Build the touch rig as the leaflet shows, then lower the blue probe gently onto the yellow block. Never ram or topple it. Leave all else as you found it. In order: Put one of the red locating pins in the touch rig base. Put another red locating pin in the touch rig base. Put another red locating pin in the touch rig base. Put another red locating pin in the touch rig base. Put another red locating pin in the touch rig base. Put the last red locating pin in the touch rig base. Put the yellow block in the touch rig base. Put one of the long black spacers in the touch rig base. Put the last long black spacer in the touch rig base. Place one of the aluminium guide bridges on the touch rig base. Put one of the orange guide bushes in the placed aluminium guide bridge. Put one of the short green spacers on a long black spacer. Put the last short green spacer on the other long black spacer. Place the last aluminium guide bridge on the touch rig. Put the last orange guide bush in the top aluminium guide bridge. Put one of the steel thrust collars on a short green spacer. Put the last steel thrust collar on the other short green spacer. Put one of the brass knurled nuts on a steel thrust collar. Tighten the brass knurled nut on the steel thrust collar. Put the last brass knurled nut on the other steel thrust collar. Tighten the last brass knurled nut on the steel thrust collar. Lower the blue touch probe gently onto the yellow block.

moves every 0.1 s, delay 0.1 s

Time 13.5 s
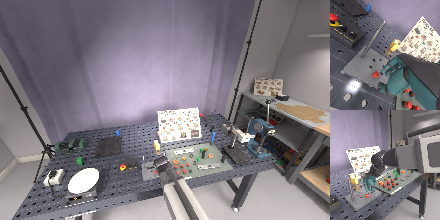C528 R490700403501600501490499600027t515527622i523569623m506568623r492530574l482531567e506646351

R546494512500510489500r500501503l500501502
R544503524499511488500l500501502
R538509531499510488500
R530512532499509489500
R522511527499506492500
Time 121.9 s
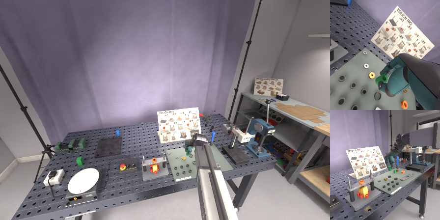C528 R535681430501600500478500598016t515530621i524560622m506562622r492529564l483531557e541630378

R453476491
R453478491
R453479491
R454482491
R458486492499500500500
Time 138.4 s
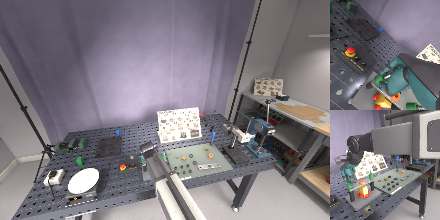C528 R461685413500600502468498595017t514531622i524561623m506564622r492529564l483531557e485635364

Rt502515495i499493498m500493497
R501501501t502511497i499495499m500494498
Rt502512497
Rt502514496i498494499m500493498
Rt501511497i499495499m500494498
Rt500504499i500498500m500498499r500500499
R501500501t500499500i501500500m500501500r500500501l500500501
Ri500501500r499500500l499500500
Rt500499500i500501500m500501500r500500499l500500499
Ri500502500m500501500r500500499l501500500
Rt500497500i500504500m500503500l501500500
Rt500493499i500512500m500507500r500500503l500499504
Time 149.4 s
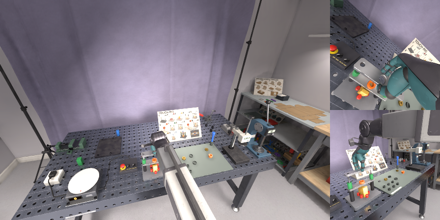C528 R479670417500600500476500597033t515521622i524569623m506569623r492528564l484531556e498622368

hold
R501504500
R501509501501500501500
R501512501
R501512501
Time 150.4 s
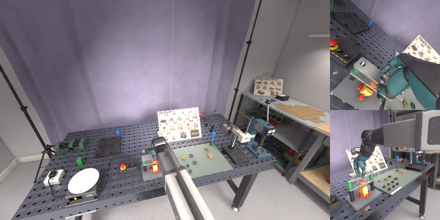C528 R479680417499600501476499597033t515521622i524569623m506569624r492529564l484531556e498630367

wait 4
Rt501511497i499494499m500494498r500500499
Rt500501500i500501500m500501500r500500501l501500500
Rt500499500r499500500l500500499
Ri500501500m500501500r500500499l499500500
Rt500499500m500501500r500500499l500500501
Ri500501500l500500501
Rt500495500i500505500m500505500r500500501
Rt500493500i500509500m500510499r499501506l500499505
R501499500t500495500m500508499l500501507
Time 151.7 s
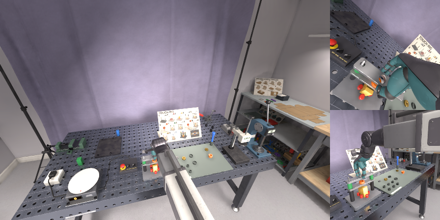C528 R479681418499600501476499597042t515517622i524574623m507574624r493529565l483531556e498631368

R501497500t500499500l500501510
R502491501i499501500r500500506l500501508
R507486502t500502500r500500505l500501505
R522485504r500501504l500502504
R538488507m500499500l500501502
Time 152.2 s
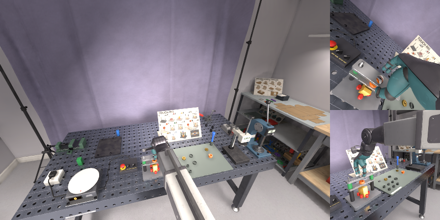C528 R481676418499600501476499597050t515515622i523580623m507580623r492530575l482531567e502627368

R549495511r499501502l500501502
R553503513l500500502
R553508513
R552511513l500500502
R552512514
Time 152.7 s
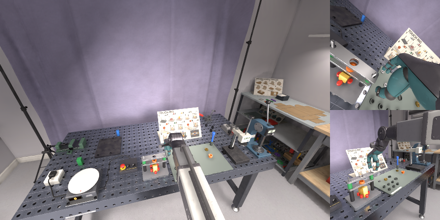C528 R508676424499600501476499597049t515515622i523580623m507579623r491531578l482532570e524628373

R552514514
R551515513499501500500
R551515514
R551516514500501499500
R551518514500502499500
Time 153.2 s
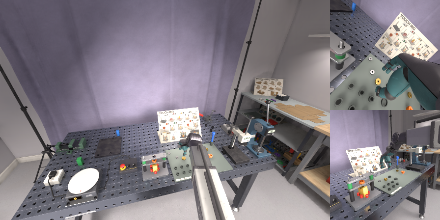C528 R533683430498600500477500597049t515515622i523580623m507579623r491531578l482532570e543633379

R550517514500502499500
R549517514
R549518514
R549519514
R549519514
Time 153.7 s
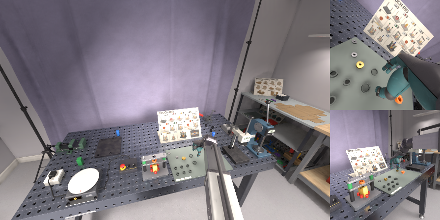C528 R561693437499600500479500598049t515515622i523580623m507579623r491531578l482532570e566641387

R549519515
R546518515
R541516513
R531511511
R521507509
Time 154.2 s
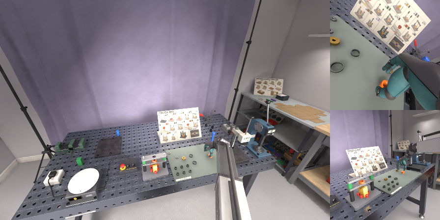C528 R586703445499600500479500598049t515515622i523580623m507579623r491531578l482532570e588650396

R510504505
hold
hold
hold
hold
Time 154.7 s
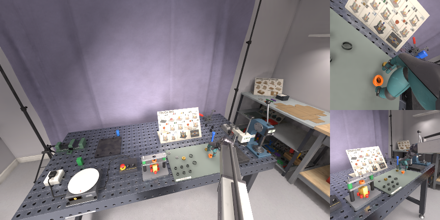C528 R592705447500600500479500598049t515515622i523580623m507579623r491531578l482532570e593652398

hold
hold
R499500500
hold
R499500500
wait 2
R500501501i500503500m500499500
R500506500t500503500i501500500m500495500
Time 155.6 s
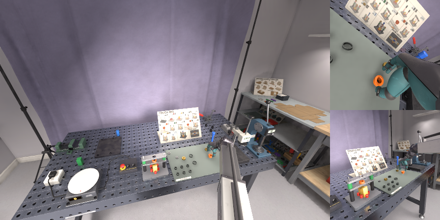C528 R592705447500600500479500598049t515515622i523580623m507579623r491531578l482532570e592652398

R500511499t500504500i500499500m500494500
R500512499m500494500
R500510500m500494500
R500506500t499502500i500499500m500494500
Rm500494500
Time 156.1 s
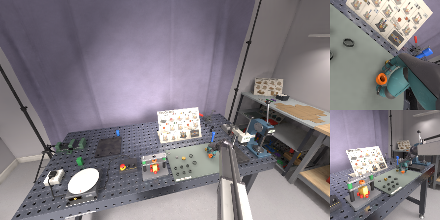C528 R592710447500600500479500598041t516519622i523579623m506571623r491531578l482532570e592657398

Rt500504500i500498500m500494500
Rt500505500m500494500
R499500501t500505500m500494500
Rt500501500i500497500m500499500
Ri500494500
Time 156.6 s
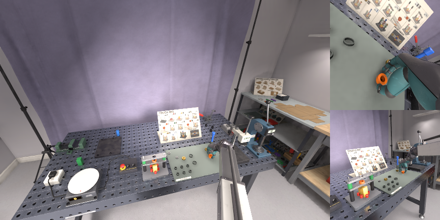C528 R592710447500600500479500598034t515522623i523578623m507564624r491531578l482532570e592657398

Ri500492500m500500499
Rt500501499i500492500
Ri500492499
Ri500492499
hold
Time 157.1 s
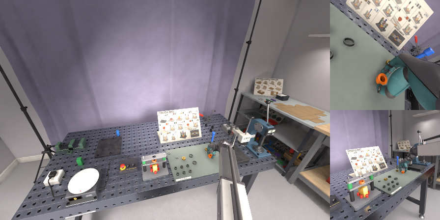C528 R592710447500600500479500598029t515522622i523566623m507565623r491531578l482532570e592657398

Ri500499501
Rt501510498m500496498r500500498l501500500
R500499500t502517496i499496499m499492497r501499496l501500497
R500496500t502520494i499492497m499490496l502499496
R500493500t501512497i499493498m499493497r500499496
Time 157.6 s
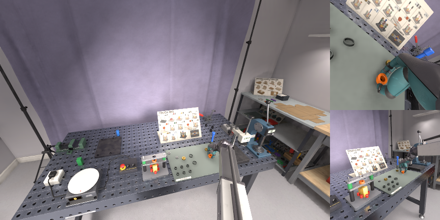C528 R592710447500600500479500598026t515524622i524565623m506564623r491531577l482532569e592656398

R496490500r500499496l502500496
R491489499m500493498r500499496l501500496
R484488496i499494499r500499496
R477486494t500512497r500499496l501499496
R469481492r500499496l501500496
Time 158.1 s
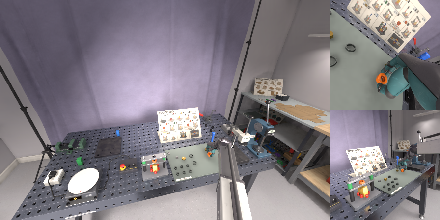C528 R587704445500600500479500598025t516524622i524565623m506564623r492529571l483531562e586650395

R462477491i499493498r500499496
R457476489r500499496l500500498
R455475488t501514496i499493498m500492496r500500496l500500498
R455475489t501516495i499492498m500491496
R455477489t501517495r500500497
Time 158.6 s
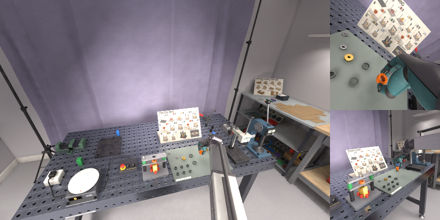C528 R567692440500600500479500598025t515524622i523565622m506564623r492528567l483531558e570641390

R454477489r500500497
R455478488
R454477488500500500500
R453478488
R452480488
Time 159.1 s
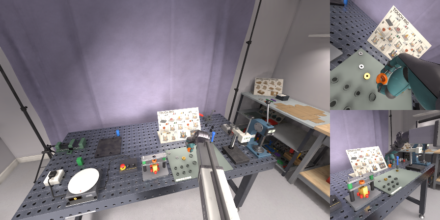C528 R539678433500600500479500598025t515524622i524565622m506564622r492528564l483531556e544628381

R452482488
R452482488
R452484488
R451486488
R451489488
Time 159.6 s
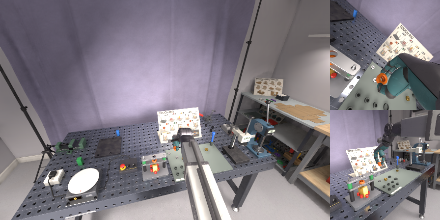C528 R514669426500600500479500598025t515524622i524565622m506564622r492528564l483531556e526621375

R450493487
R450498487
R454506488500499501500
R460514490
R473517494
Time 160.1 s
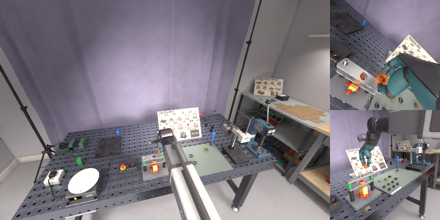C528 R487667419500600500479500598025t515524622i524565622m506564622r492528564l483531556e504620369

R485517497
R495510499t501514496m499493497r499501498
Rt500511497i499494499m500494498
hold
Rm500494498
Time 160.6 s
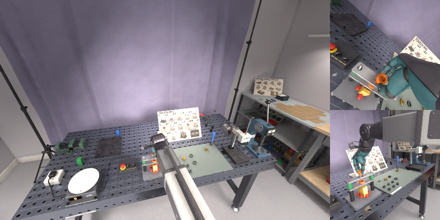C528 R479674417500600500478500598025t515524622i524565623m506564623r492528564l483531556e497625367

Rt501512497
hold
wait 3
R502500501
hold
hold
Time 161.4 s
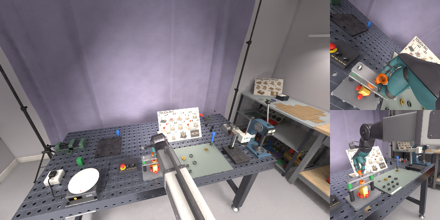C528 R479674417499600500478500598025t515524622i524565623m506564623r492529564l483531556e498625367

hold
R501502501
R501504502
R501504502
R501504501
R501505501
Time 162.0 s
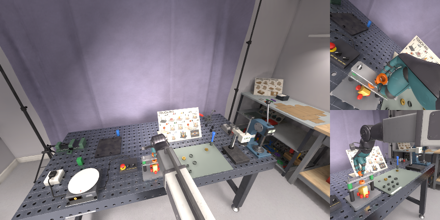C528 R479675418499600500478500598025t515524622i524565623m506564623r492529564l483531556e498627368

R501506501
R501507501
R501508501
Rt501513497i499493498m500493498
Rt500511497m500494498
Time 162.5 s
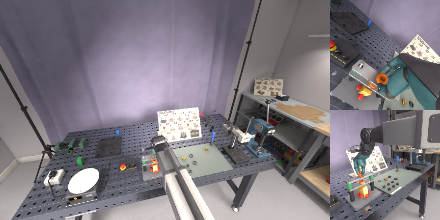C528 R479679418499600500478500598025t515524621i524565623m506564623r492529564l483531556e498629368

hold
R501500500i499494499
hold
hold
Rt500506499i499497499m500497499r500500499
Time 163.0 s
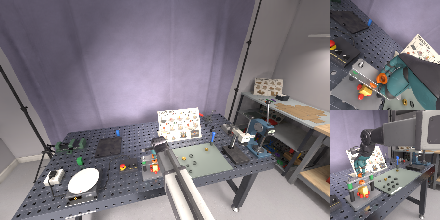C528 R479679418499600500478500598025t515524621i524565623m507564623r492529564l483531556e498629368

Rt500499500i500500499m500499500r500500501l500500501
R501499501m500501500r499500500l499500500
Rt500499500i500501500r500500499l500500499
Rm500502500r500500499l501500500
Rt500499500i500502501l501500500
